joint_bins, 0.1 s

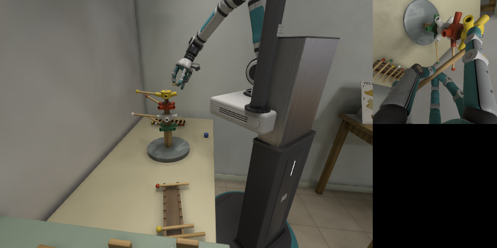R joints -7 9 122 43 53 -67, 483 192 365, 1 54 -84, 68 61 40, 6, tips 0 -11 146, 96 -31 142, 6 10 146, -6 10 146, -89 -29 145. Torso joints 700. Base. Camera -415 747 576, 75 -52 -41, -57 -82 0

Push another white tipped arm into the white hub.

128 133 129 133 118 121 33 128 128 128 128 128 128 128 128 128 128 128 128 128 128 128 128 128 128 128
